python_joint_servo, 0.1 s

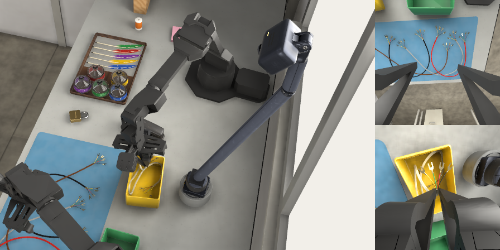R joints 73 29 72 14 80 -21, 157 15 906, -23 6 -97, -97 -3 23, 5. L joints 29 -7 98 1 91 27, 337 317 1026, -3 1 -100, 3 100 0, 66. Camera -93 767 2220, 11 -58 -81, -96 -29 8
right.servo_j([1.277, 0.510, 1.249, 0.242, 1.393, -0.359])
right.gripper.move(0.005)
left.servo_j([0.499, -0.121, 1.703, 0.011, 1.590, 0.468])
left.gripper.move(0.066)

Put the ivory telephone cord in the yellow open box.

right.servo_j([1.277, 0.584, 1.268, 0.268, 1.303, -0.401])
right.gripper.move(0.000)
